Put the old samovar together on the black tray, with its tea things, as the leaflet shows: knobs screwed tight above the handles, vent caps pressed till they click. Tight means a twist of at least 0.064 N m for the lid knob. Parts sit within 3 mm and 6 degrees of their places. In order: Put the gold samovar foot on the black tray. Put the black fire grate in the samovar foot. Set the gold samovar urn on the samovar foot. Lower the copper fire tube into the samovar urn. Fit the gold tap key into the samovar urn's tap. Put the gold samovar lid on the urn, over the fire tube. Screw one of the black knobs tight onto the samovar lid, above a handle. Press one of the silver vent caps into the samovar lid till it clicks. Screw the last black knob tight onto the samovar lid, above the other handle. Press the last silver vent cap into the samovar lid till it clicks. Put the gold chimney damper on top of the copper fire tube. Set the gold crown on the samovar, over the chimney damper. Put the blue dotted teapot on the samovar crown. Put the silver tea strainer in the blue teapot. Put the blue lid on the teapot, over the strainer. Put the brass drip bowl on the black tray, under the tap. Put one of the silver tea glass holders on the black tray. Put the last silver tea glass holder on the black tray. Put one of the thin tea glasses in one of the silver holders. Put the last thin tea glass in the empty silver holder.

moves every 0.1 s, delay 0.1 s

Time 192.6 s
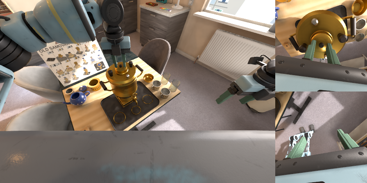C554 R594581298500600500600500502088e645536241 L477572343499600501599501511030e412526302 E500554

L467474515500503500540
L457484519500503500540
L454498520500504500540
L454510520500504500540
L456520518500503500540e480509493
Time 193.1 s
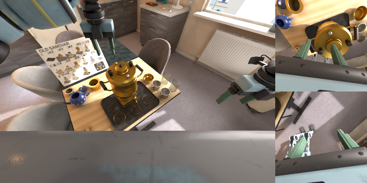C554 R594581298500600500600500502088e645536241 L462561350500600501600500506056e405522298 E500554

L459528517500503501532
L462532515500504501500
L465536513500504500500
L467539513501503500500
L469542511500503500500
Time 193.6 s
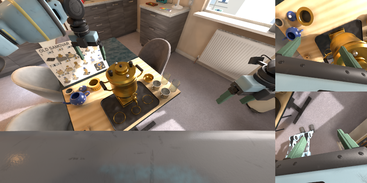C554 R594581298500600500600500502088e645536241 L437576360500600500600500498110e395530295 E500554

L471543510500504500500
L473544509501504501500e495517498
L476545508501503501500e498517499
L477546508500503500500e501520500
L479547507500503500500
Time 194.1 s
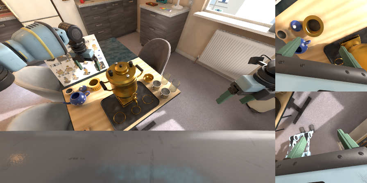C554 R594581298500600500600500502088e645536241 L422601365499600501600501491110e392541294 E500554

L482548506500504500500
L486547505500504500500
L491539503
L496528501501501500500
L499514500
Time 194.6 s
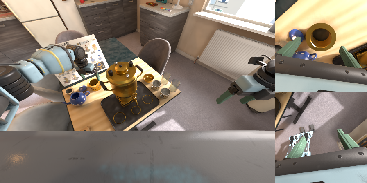C554 R594581298500600500600500502088e645536241 L413626368500600499599500485110e396554295 E500554

L500505500
hold
L500500500
L500501500
L500506500500500501500
L501513501
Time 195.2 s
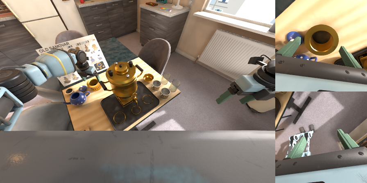C554 R594581298500600500600500502088e645536241 L413630368500600500599500485110e397556294 E500554

L501517501
L501517500
L500515500
L500511500
L500505500
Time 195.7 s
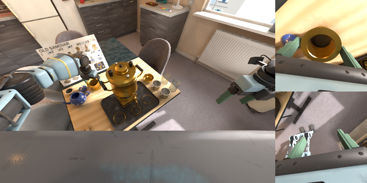C554 R594581298500600500600500502088e645536241 L413638368500600500599501485110e400561295 E500554

hold
hold
L500501500500499500460
L500501500500499500460
L500500500500500500460
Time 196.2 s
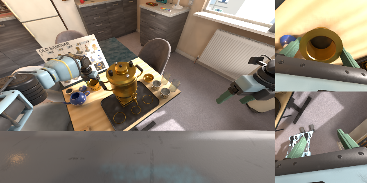C554 R594581298500600500600500502088e645536241 L413639369499600500599501485103e401562295 E500554

L500500500500500500490
L500500500500500500490
L500500500500500500490
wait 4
L501487500e493489500
L502472500e488481499
L507459499e486477498
L513452497e488476498
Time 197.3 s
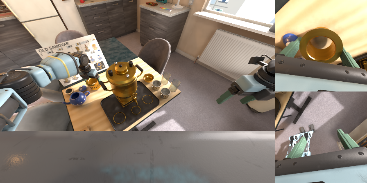C554 R594581298500600500600500502088e645536241 L413633368499600501599501485102e398557295 E500554

L517450497e492475498
L518450497e496475500
L520451496
L521451495
L522451494
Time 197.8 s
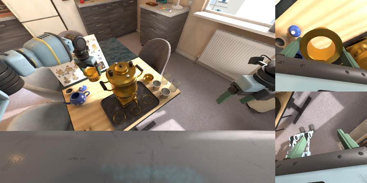C554 R594581298500600500600500502088e645536241 L422607367499600501599501485102e394544295 E500554

L523452494
L525453494e507476502
L526454493500501499500e508475503
L527454492
L528456490
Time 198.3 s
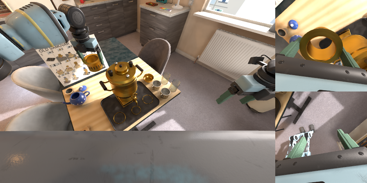C554 R594581298500600500600500502088e645536241 L435580363499600501599501485102e397531296 E500554

L531456489
L532460488
L535463487
L537466484e520480503
L540473481e520481502
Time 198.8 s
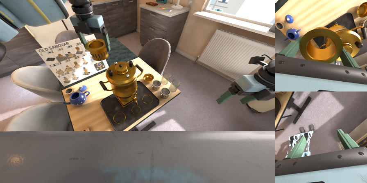C554 R594581298500600500600500502088e645536241 L452557357499600501599501484102e405521298 E500554

L543483478e520487503
L542501476e515498504
L537515477e511505505
L524522484e505508504
L511523491
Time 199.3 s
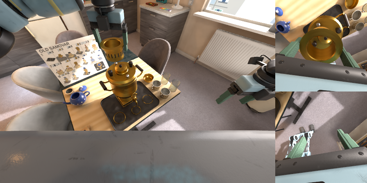C554 R594582298500600500600500502088e645536241 L474553345499600501599501484102e414517300 E500554

L503514497
L500504500
hold
hold
L500503499
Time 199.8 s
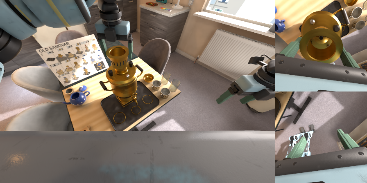C554 R594581298500600500600500502088e645536241 L477560343499600501599501484102e414519301 E500554

L500508499500500501500
L500510500
L501509500
L500510500
L500513500
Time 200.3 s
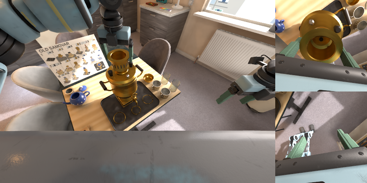C554 R594581298500600500600500502088e645536241 L478564342498600501599502484102e414521301 E500554

L500514500
L500514500
L500510500
L500507500
hold
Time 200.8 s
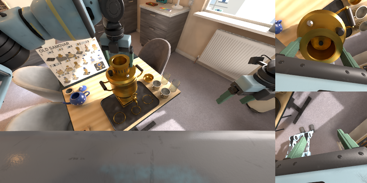C554 R594581298500600500600500502088e645536241 L478571343499600501599502484102e413525302 E500554

hold
L500501500500500500514
hold
hold
hold
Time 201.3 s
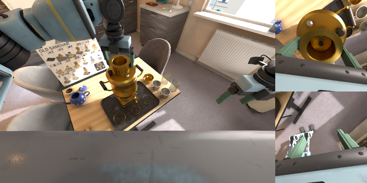C554 R594581298500600500600500502088e645536241 L478571343499600501599501484110e413526302 E500554

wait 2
L500488500
L499475500
L492466499e497481495
L482466497e489481492
L468473497
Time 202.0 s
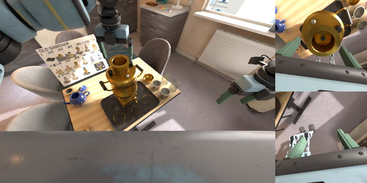C554 R594581298500600500600500502088e645536241 L475560342498600501599502484110e412521301 E500554

L457483496
L451496496
L450505496
L452514496e463510481
L454519496e465512480
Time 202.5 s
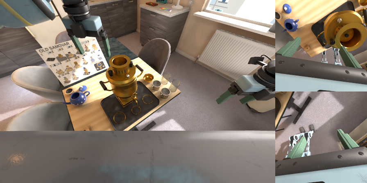C554 R594581298500600500600500502088e645536241 L451556340499600501599501484110e395520293 E500554

L456524496e468514480
L457529496499500500500e471516480
L459530497e474517480
L461533497e476516479
L464536497
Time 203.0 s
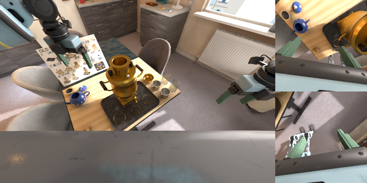C554 R594581298500600500600500502088e645536241 L427571338499600500599501484110e378528281 E500554

L465537497
L467539497
L468539498
L469540498
L470542498
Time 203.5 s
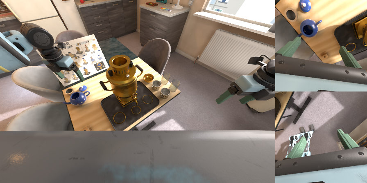C554 R594582298500600500600500502088e645536241 L408592336499600500599501484110e369538271 E500554

L472543498501501500500
L474543498e494511490
L476544497500500500500e496510493
L481543498e499512497
L488537499
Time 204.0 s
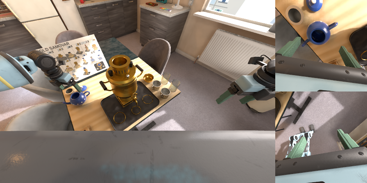C554 R594581298500600500600500502088e645536241 L394616335500600500599500483110e365545265 E500554

L496527500
L499515500
L500504500
hold
hold
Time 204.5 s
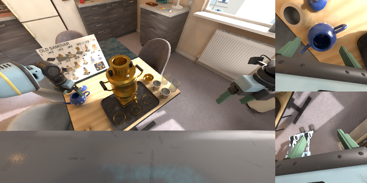C554 R594581298500600500600500502088e645536241 L392626335500600501599500483110e366549265 E500554

L501510500500499500500
L501520499
L501527499
L500528500
L500523500
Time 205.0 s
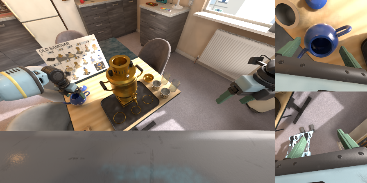C554 R594582298500600500600500502088e645536241 L393635335500600500599500484110e367552266 E500554

L500515500
L500507500
L500502500
hold
L500500500500499500460
L500500500500499500460
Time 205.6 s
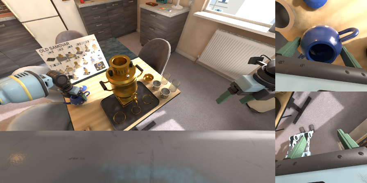C554 R594581298500600500600500502088e645536241 L393641335500600500599500484110e368555268 E500554

L500500500500500500460
L500500500500500500490
L500500500500500500490
L500500500500500500490
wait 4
L501487500e497491499
L503472500
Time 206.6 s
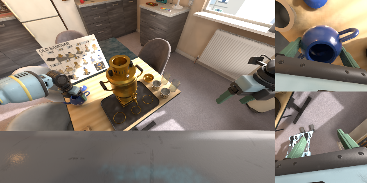C554 R594581298500600500600500502088e645536241 L393641334500600500599500485102e368555268 E500554

L510458499
L517451497
L522449498
L524449498
L525450498e502482505
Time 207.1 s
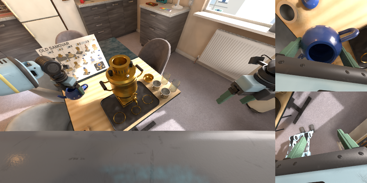C554 R594581298500600500600500502088e645536241 L400617333500600501599501485102e365547265 E500554

L526450498500500499500e503482506
L528451498e505483508
L528452499
L529452500
L530454500
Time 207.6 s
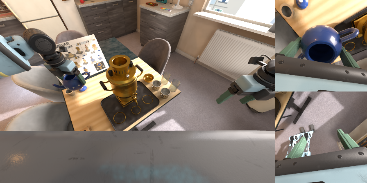C554 R594581298500600500600500502088e645536241 L415590333500600501599500485102e368538269 E500554

L532455500
L533455500e518480519
L534457501e520478519
L535458502e523477519
L537460503e527478520
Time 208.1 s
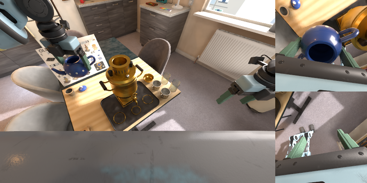C554 R594581298500600500600500502088e645536241 L433565333500600501599500485102e376528279 E500554

L540462504e530479520
L543466505500501500500e533475518
L544469507e538469516
L547476509e540475515
L550485511e545485518
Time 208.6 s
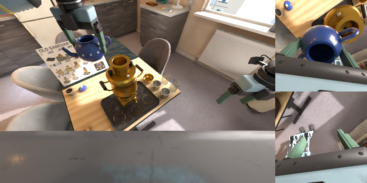C554 R594581298500600500600500502088e645536241 L455547336499600501599501484102e394514290 E500554

L549501514e543497518
L544514515e537504515
L528522510e524507511
L512523505501500500500
L503515502
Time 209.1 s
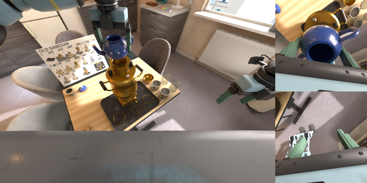C554 R594581298500600500600500502088e645536241 L477552342499600501599501484102e414512299 E500554

L500505500
hold
hold
L500503500
L500507500499500500500
L500509499
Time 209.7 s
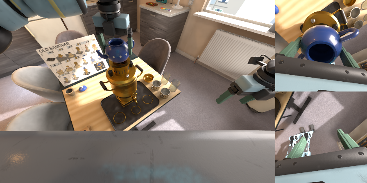C554 R594581298500600500600500502088e645536241 L477555343499600501599501484102e414515299 E500554

L500508499
L500506500
L500505500
hold
hold
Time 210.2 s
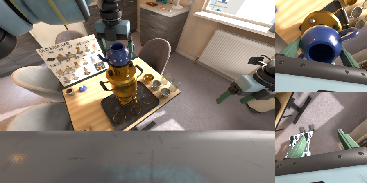C554 R594581298500600500600500502088e645536241 L477559343499600500599501484102e414517300 E500554

L500501500500500500514
hold
hold
hold
hold
hold
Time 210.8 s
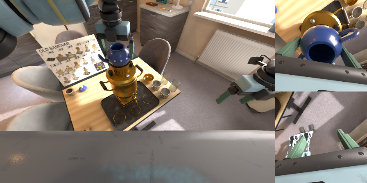C554 R594582298500600500600500502088e645536241 L477560343499600501599501484110e414517300 E500554

L500487500
L500474500
L500465499
L496463500500499500500
L481465502500498500500e496480492
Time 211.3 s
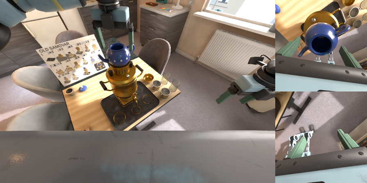C554 R594581298500600500600500502088e645536241 L477548342499600501599501484110e416513299 E500554

L466470504500498500477e483478486
L454481505500498500500e473487485
L448492505500498500477e469498486
L448506506500497500500e465508488
L449513505500497500500e466512489
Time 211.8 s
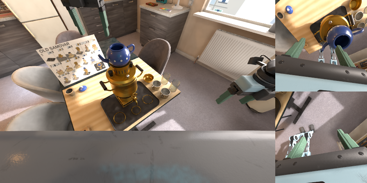C554 R594581298500600500600500502088e645536241 L455537344499600500599501489086e406505292 E500554

L451517504500498500500e468511487
L452525504499497500500e470514487
L455527504500497500500
L457531504500498500500
L459534504500498501500
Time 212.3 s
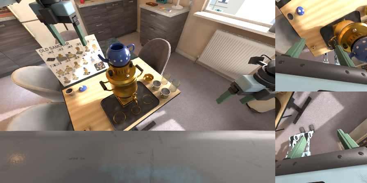C554 R594581298500600500600500502088e645536241 L429550347500600500600500494086e388513285 E500554

L459535504500497501500
L461537503500497500500
L463538502500497500500
L465539502e485516489
L466540503501498500500e487515490
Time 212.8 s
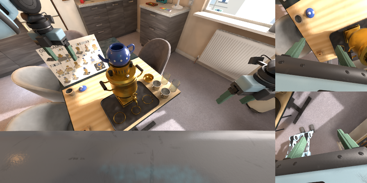C554 R594581298500600500600500502088e645536241 L408570348500600500600500499086e377524279 E500554

L467541503501497500500e489516491
L467541502500497500500
L469543502500497500500
L470545502
L471544502500498501500
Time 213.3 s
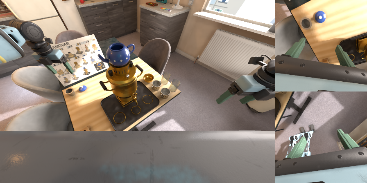C554 R594581298500600500600500502088e645536241 L390593349500600500600500503086e372534274 E500554

L472545501500497501500
L473545501501497500500e500516501
L474546501501497500500e503516504
L476546502e506519506
L480546502500498500500
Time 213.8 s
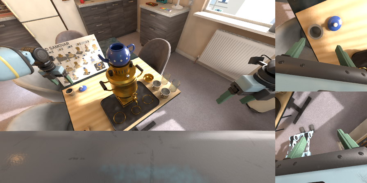C554 R594581298500600500600500502088e645536241 L375619350500600500600500508086e372544275 E500554

L486539501500498500500
L492528501
L497515500501499501500
hold
hold
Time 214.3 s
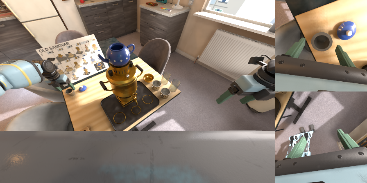C554 R594581298500600500600500502088e645536241 L370635351500600500599500511086e376553278 E500554

hold
L500504500499500500500
L501508500
L502510500499500499500
L501509500
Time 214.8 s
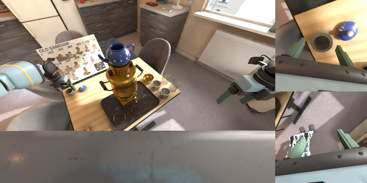C554 R594581298500600500600500502088e645536241 L370637351500600499599500511086e376554279 E500554

hold
L500501500
L500500501500500500460
L500500500500500500460
L500500500500500500460
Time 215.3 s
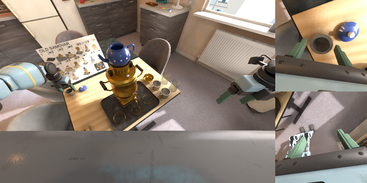C554 R594581298500600500600500502088e645536241 L370639351501600499599499511071e378555280 E500554

L499500500500500500460
L500500500500500500490
L500500500500500500490
L500500500500500500490
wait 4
L500486500
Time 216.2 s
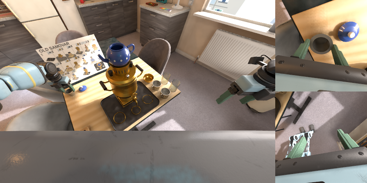C554 R594581298500600500600500502088e645536241 L370639351501600499599499511062e378555280 E500554

L502470500
L506457500e489475493
L510451498500500500500
L515448498
L520449498
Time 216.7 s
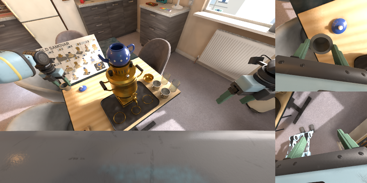C554 R594581298500600500600500502088e645536241 L373619350500600500599500511062e373546276 E500554

L524450497
L526451497e498478496
L528453497e501479500
L530454497500500500500e502481501
L532455496e504483503
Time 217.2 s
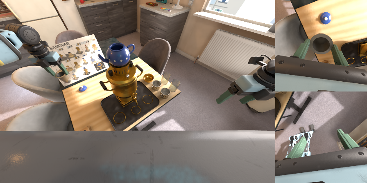C554 R594581298500600500600500502088e645536241 L387591349500600500599500511062e370535273 E500554

L533456496e506483504
L534456497e509482507
L535459496e511483509
L537458497e513481509
L538459496e515481510
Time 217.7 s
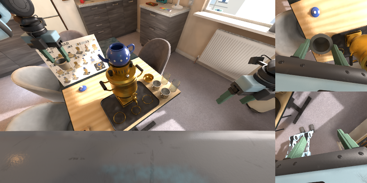C554 R594581298500600500600500502088e645536241 L405567346499600500599500511062e374525276 E500554

L539461496e517482511
L540462496e520480512
L541464497e522478511
L542464497e525479512
L544467496e527482512
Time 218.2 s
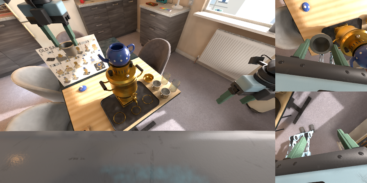C554 R594581298500600500600500502088e645536241 L427546344499600500599501511062e384513282 E500554

L545469497e531476510
L547471497e533474507
L549472497501500499500e536476508
L550479497e537484510
L552485498e540487510
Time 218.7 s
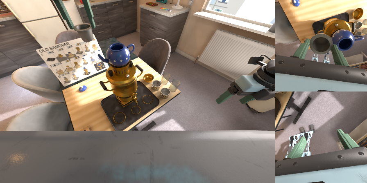C554 R594582298500600500600500502088e645536241 L453530343500600500599500511062e402501288 E500554

L552496499
L549508500
L533519501
L515522501501500500500
L503515500
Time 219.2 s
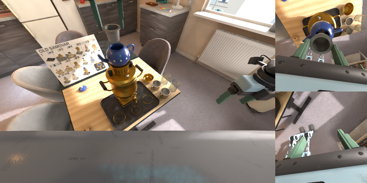C554 R594582298500600500600500502088e645536241 L477533343499600501599501511062e420499294 E500554

hold
L500500500
hold
hold
hold
